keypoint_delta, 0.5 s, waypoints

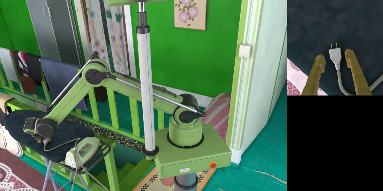R -734 1069 1354, -12 84 53, 98 0 21, 43. Camera 1908, -3 50 87, 100 7 0

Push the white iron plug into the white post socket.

R497520513501501500501501499
